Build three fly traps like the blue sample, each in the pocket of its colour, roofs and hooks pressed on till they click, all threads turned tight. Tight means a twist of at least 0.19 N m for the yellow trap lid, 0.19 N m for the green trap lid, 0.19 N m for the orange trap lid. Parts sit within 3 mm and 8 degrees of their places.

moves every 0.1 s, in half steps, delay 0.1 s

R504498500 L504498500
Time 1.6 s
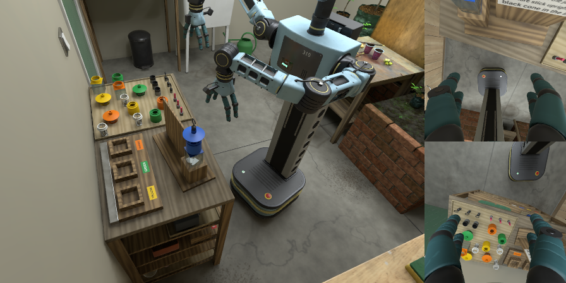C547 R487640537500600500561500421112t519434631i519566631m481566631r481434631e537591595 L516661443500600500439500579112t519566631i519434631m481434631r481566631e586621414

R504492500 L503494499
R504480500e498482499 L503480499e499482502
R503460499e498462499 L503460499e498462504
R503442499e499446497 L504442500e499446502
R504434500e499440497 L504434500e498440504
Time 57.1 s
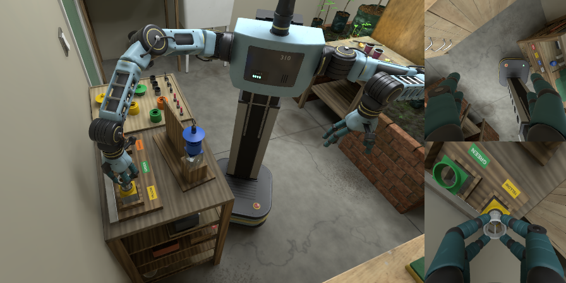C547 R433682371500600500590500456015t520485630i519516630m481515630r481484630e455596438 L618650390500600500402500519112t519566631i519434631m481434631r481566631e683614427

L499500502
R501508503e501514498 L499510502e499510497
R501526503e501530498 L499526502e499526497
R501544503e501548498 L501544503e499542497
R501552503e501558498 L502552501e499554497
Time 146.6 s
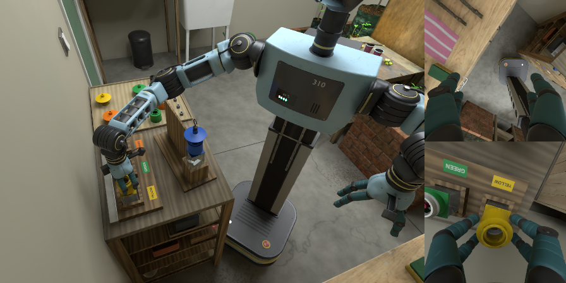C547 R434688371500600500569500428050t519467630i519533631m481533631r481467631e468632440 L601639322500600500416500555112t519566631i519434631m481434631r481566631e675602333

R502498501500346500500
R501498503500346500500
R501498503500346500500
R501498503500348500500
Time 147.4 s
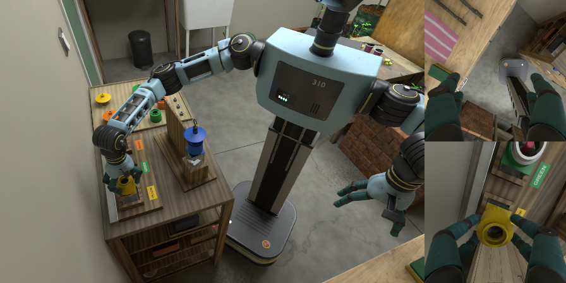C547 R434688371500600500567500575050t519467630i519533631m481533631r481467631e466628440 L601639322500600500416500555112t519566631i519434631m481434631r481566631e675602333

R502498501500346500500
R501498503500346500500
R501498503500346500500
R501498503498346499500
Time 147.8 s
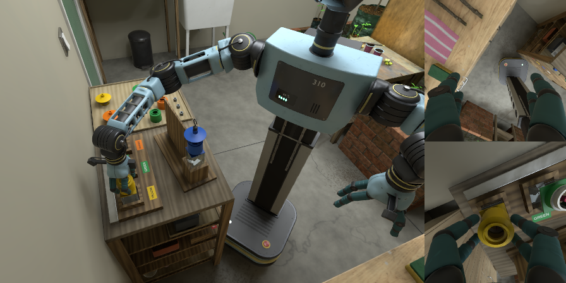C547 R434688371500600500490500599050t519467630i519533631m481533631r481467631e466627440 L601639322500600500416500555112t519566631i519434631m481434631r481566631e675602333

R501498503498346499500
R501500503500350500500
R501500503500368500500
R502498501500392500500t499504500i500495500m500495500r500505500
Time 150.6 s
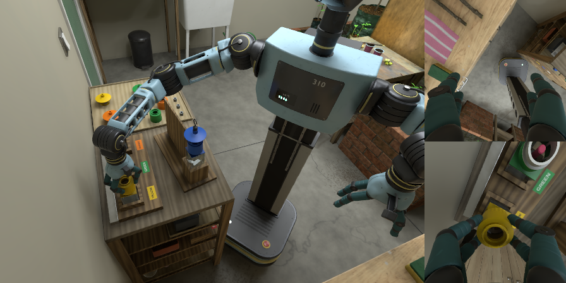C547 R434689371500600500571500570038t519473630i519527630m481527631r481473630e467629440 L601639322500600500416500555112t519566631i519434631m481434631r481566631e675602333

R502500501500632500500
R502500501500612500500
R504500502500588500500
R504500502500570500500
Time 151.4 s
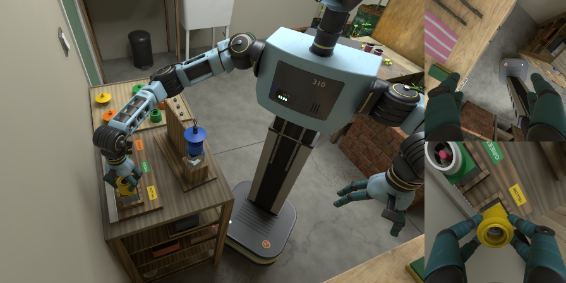C547 R434689371500600500597500476038t519473630i519527630m481527631r481473630e468631440 L601639322500600500416500555112t519566631i519434631m481434631r481566631e675602333

R504498502498556499500
R504500502498554499500
R504500502500554500500
R502500501500556500500
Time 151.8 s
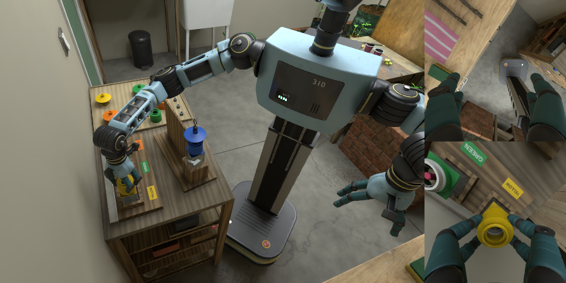C547 R434689371500600500586500449038t519473630i519527630m481527631r481473630e468632440 L601639323500600500416500555112t519566631i519434631m481434631r481566631e675602333

R502500501501556498500
R502500501499556497500i501475491m501475491r501525491
R502498501500496500500t500516496i501474491m501474491r501526491
hold
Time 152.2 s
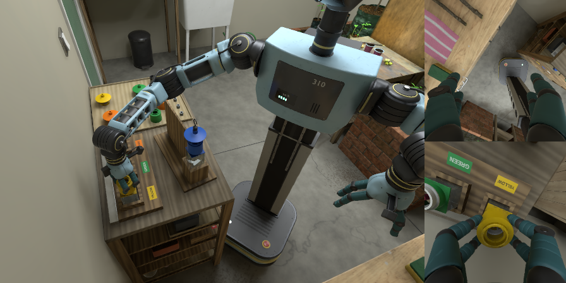C547 R434689371500600500569500427038t518472630i519527630m481527631r481473630e468632439 L601639323500600500416500555112t519566631i519434631m481434631r481566631e675602333

hold
hold
hold
Rt499513496i501479493m501479493r501521493
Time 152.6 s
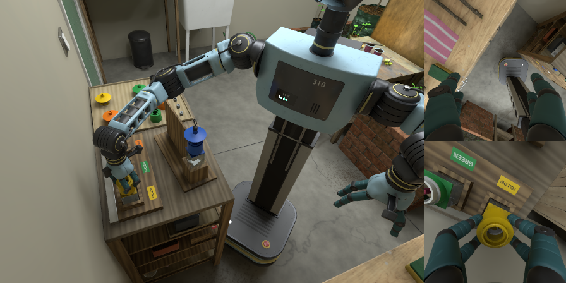C547 R434689371500600500576501435038t519473630i519527630m481526631r481473630e468632439 L601639322500600500416500555112t519566631i519434631m481434631r481566631e675602333

Rt500505499i500492498m500492498r500508498
Rt500499500i500501500m500501500r500499500
Rt500497500i500503500m500503500r500497500
Rt500495500i500504500m500505500r500496500
Rt500494500i500506500m500507500r500494500
Rt499495501r500494501
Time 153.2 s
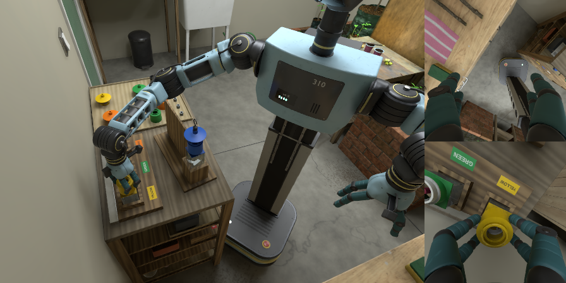C547 R434689370500600500576501435046t519468630i519531630m481530631r481469630e468632439 L601639322500600500416500555112t519566631i519434631m481434631r481566631e675602333

Rt499498501r500497501
R501496503
R501472503
R501446503i500500501
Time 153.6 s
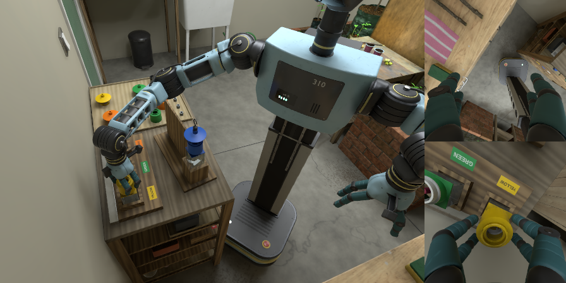C547 R434689371500600500576500435053t518465631i519534630m481535631r481465631e468632439 L601639322500600500416500555112t519566631i519434631m481434631r481566631e675602333

R500432511500498500500
R498434521500496500500t500499500i500501501m500501501r500499500
R492450551500492500500i500501500
R483466584500488500500m500501500
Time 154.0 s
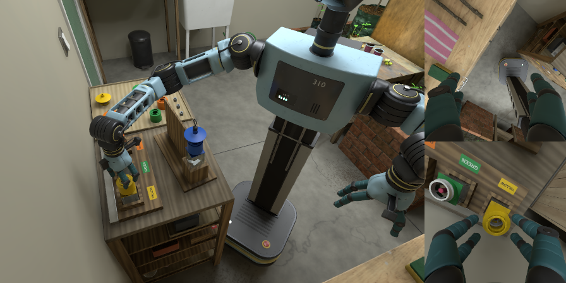C547 R434679372499600500577501436054t518465631i519535631m481535631r481465631e467629441 L601639322500600500416500555112t519566631i519434631m481434631r481566631e675602333

R479486615500486500500
R475502635500484500500
R477514644501482498500
R480520648501482498500
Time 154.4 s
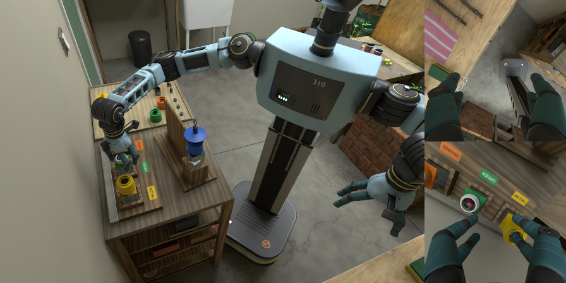C547 R430677389499600500582501442055t518464631i519536631m481536631r481465631e465625455 L601639323500600500416500555112t519566631i519434631m481434631r481566631e675602333

R486524648501480498500
R491526648501480498500
R495526647501478498500
R500526647501478498500
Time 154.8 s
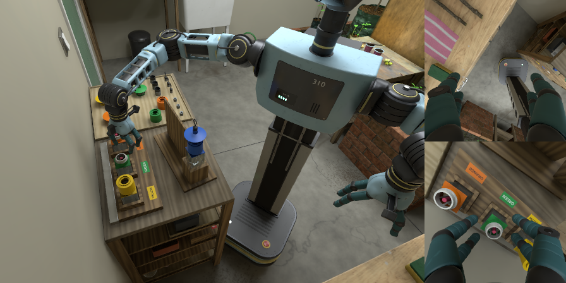C547 R428681412499600499587500451055t518464631i519536631m481536631r481464631e467615475 L601639323500600500416500555112t519566631i519434631m481434631r481566631e675602333

R504526649500478500500
R506524648500478500500
R511524647502478501500
R515526647502480501500
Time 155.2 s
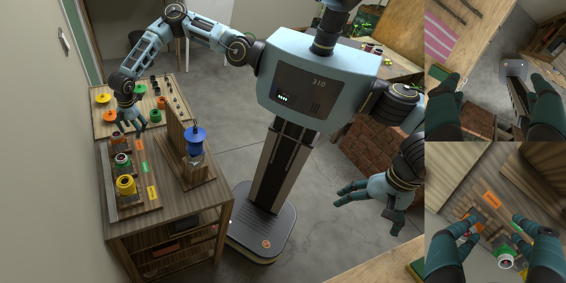C547 R428686434500600499593500462055t518464631i519536631m481536631r481464631e472596485 L601639323500600500416500555112t519566631i519434631m481434631r481566631e675602333

R521526649502480501500
R525528649500480500500
R528528646500482500500e534466527
R532530643500482500500e532478528
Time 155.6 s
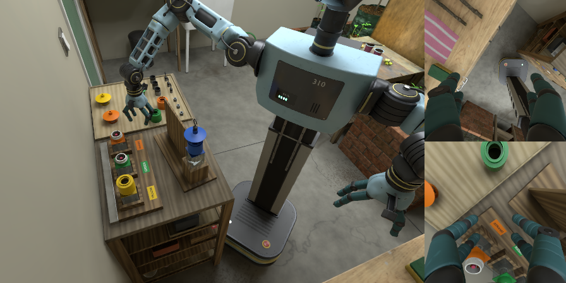C547 R431691457500600499596500473055t518464631i519536631m481536631r481464631e478585489 L601639323500600500416500555112t519566631i519434631m481434631r481566631e675602333

R533532635503484499500e528488527
R535534625503484499500
R530532601502488501500
R525528575502490501500
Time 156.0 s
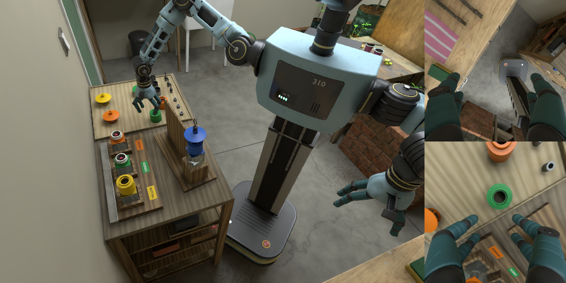C547 R436696478500600499598500482055t518464631i519536631m481536631r481464631e483582493 L601639323500600500416500555112t519566631i519434631m481434631r481566631e675602333

R518522551
R512518533
R508518518
R505516509
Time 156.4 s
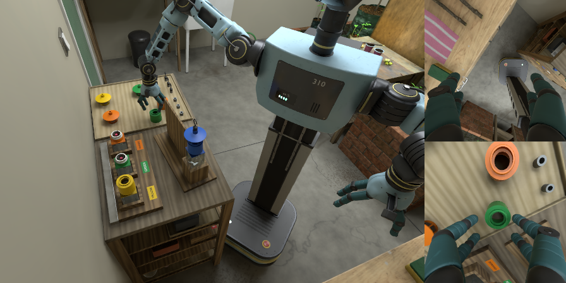C547 R439700486500600500599500485055t518464631i519536631m481536631r481464631e484583495 L601639323500600500416500555112t519566631i519434631m481434631r481566631e674602333

R503512503
hold
hold
hold
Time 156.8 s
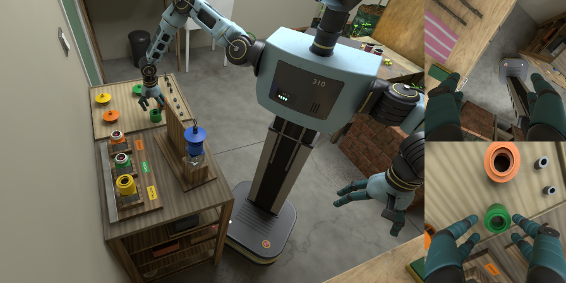C547 R439702486500600500599500485055t518464631i519536631m481536631r481464631e483584495 L601639323500600500416500555112t519566631i519434631m481434631r481566631e674602333

hold
R506520500
R509540499
R509552499
R507550499t500505500i500495500m500495500r500505500
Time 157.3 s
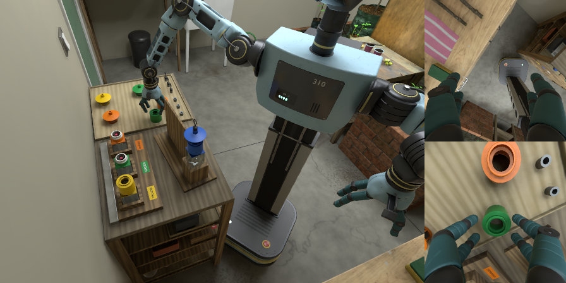C547 R440705487500600500599500485055t518464631i519536631m481536631r481464631e482586494 L601639323500600500416500555112t519566631i519434631m481434631r481566631e674602333

R504538500
Rt500505500i500495500m500495500r500505500
R502510501t500505500i500495500m500495500r500505500
Rt500504500i500495500m500495500r500505500
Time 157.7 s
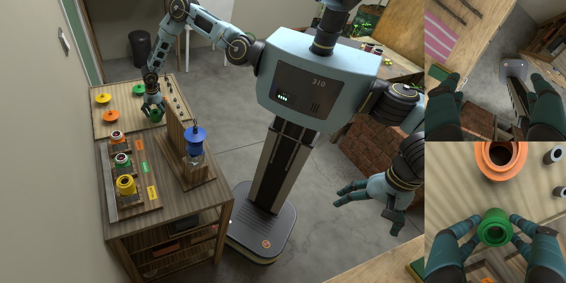C547 R440711486500600500599500485046t518469631i519531631m481532631r481469631e479590493 L601639323500600500416500555112t519566631i519434631m481434631r481566631e674602333

Ri500495499m500495499r500506499
Rt500514496i500478493m500478494r500522493
Rt500525491i500463484m500463485r500537484
Rt500525490i500462483m500463483r500538482
Rt500521493i500467487m500467487r500533487
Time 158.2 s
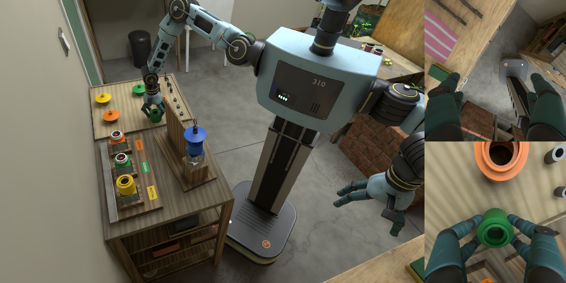C547 R440712486500600500599500485037t519474630i519527630m481527631r481474631e479591493 L601639323500600500416500555112t519566631i519434631m481434631r481566631e674602333

Rt500517494i500471489m500471489r500528489
Rt500515496i500474491m500474491r500525491
Rt499513496i500476492m500476492r500523492
R503496499500498500500t499512497i500478493m500478493r500521493
R500480489500482500500i500479494m500479494
R497460475500464500500r500520494
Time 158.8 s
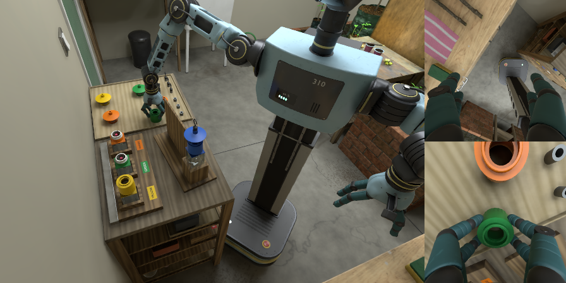C547 R440712486500600500599500485037t519474630i519527630m481528631r481473631e479591493 L601639323500600500416500555112t519566631i519434631m481434631r481566631e674602333

R493446449500440500500r500521494
R489440426500422500500
R484442407500404500500e506490502
R482446397500392500500e503500503
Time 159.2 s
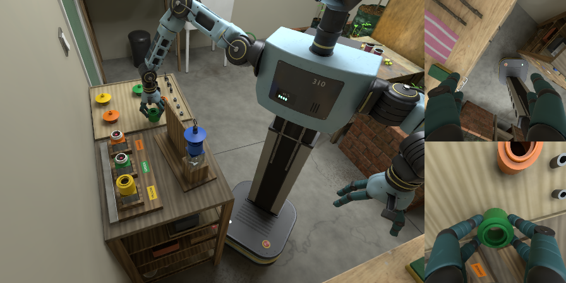C547 R439705480500600500599500511038t519474630i519527631m481528631r481473631e481587493 L601639323500600500416500555112t519566631i519434631m481434631r481566631e674602333

R480448392500384500500
R480452392500376500500t500511497i500481494m500481494r500519494
R479452389500370500500
R480454390500366500500t499510498i500482495m500482495r500518495
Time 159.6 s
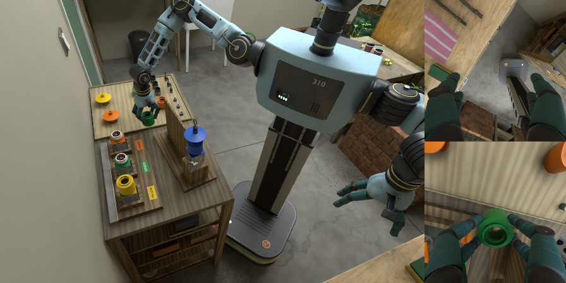C547 R435697463500600500575500566037t519474630i519527631m481527631r481473631e481587493 L601639323500600500416500555112t519566631i519434631m481434631r481566631e674602333

R479454389498362499500
R480456390498362499500
R480456390498360499500
R479456388499362502500
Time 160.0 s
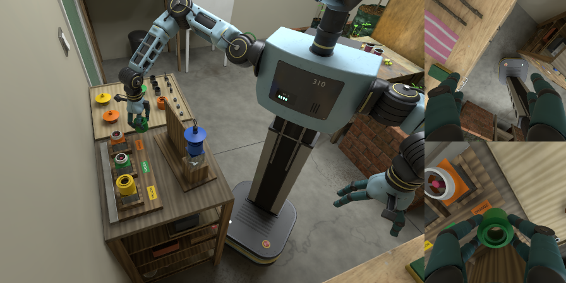C547 R432690446501600500511500599038t519473630i519527631m481527631r481473631e477592491 L601639323500600500416500555112t519566631i519434631m481434631r481566631e674602333

R479456389499364502500
R479458388499368502500
R479460388499372502500
R479462388500378500500
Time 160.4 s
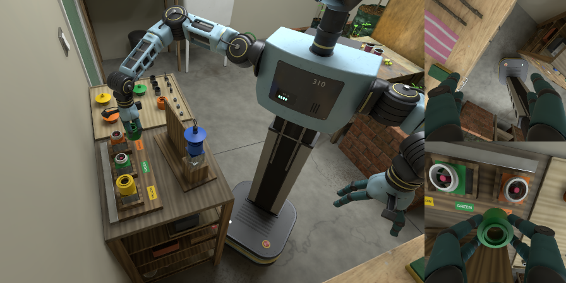C547 R428683429500600500441500581038t519473630i519527631m481527631r481473631e472601485 L601639323500600500416500555112t519566631i519434631m481434631r481566631e675602333

R480468390500388500500
R483476395500398500500
R487488412499412502500e479548424
R491500432499428502500
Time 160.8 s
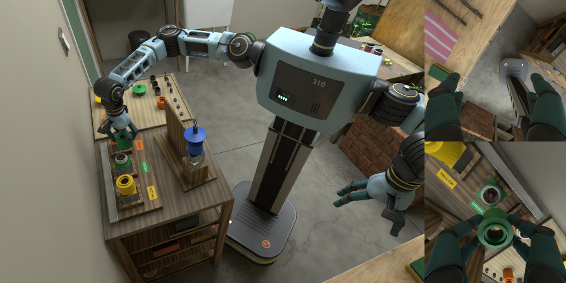C547 R424678411501600500405500530038t519473630i519527631m481527631r481473631e467613474 L601639322500600500416500555112t519566631i519434631m481434631r481566631e675602333

R495508455499452502500
R496514472
R499518487i501483495m501483495r501517495
R500518494
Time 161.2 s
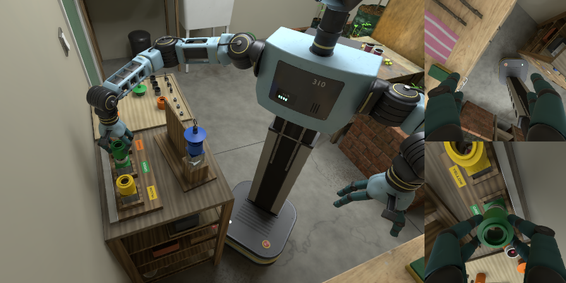C547 R423679402500600500400500499038t519473630i519527631m481527631r481473631e465617466 L601639322500600500416500555112t519566631i519434631m481434631r481566631e675602333

hold
hold
Ri501482495m501483495r501518495
hold
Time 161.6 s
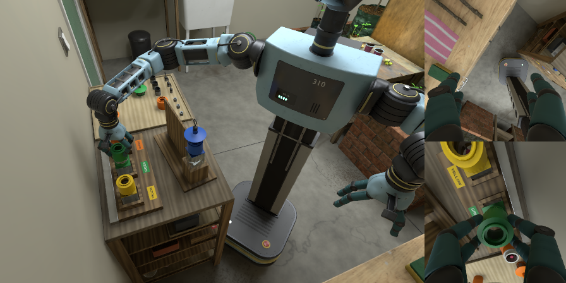C547 R422682401500600500400500498038t519473630i519527631m481527631r481473631e465618465 L601639322500600500416500555112t519566631i519434631m481434631r481566631e675602333

Ri501482495m501483495r501518495
Ri501482495m501483495r501518495
Ri501482495m501483495r501518495
R500500500i501482495m501483495r501518495
R500502500i501482495m501483495r501518495
R500506500t499510498i501482495m501483495r501518495
R502510501i501482495m501483495r501518495
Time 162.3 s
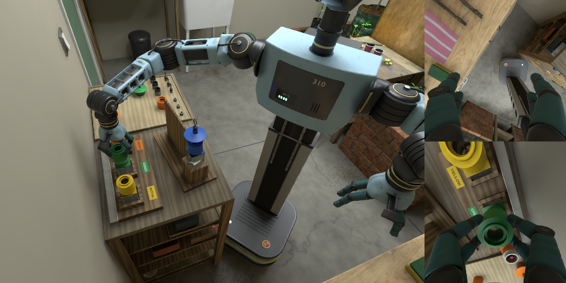C547 R422682401500600500400500498038t519473630i519527631m481527631r481473631e465618465 L601639323500600500416500555112t519566631i519434631m481434631r481566631e675602333

R502512501i501483495m501483495r501518495
R502514501i501483495m501483495r501518495
R501514503i502483495m502483495r502518495
R501514503i502483495m502483495r502518495
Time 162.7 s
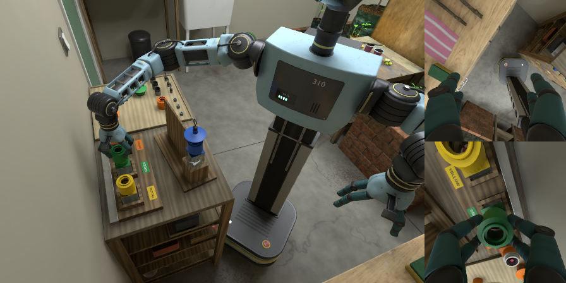C547 R422684401500600500400500498038t519473630i519527631m481527631r481473631e465619464 L601639323500600500416500555112t519566631i519434631m481434631r481566631e675602333

R501512503i502483495m502483495r502517495
R504512502i502483495m502483495r502517495
R504510502i502483495m502483495r502518495
R502510501i502482495m502482495r502518495
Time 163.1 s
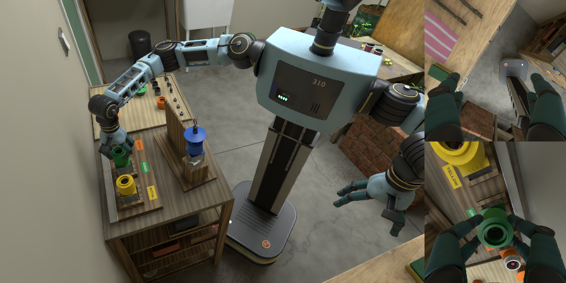C547 R422686401500600500400500498038t519473630i519527631m481527631r481473631e465620464 L601639322500600500416500555112t519566631i519434631m481434631r481566631e675602333

R501508503i502482495m502482495r502518495
R502508501i502482495m502482495r502518495
R502498501i502482495m502482495r502518495
Ri502482495m502482495r502518495
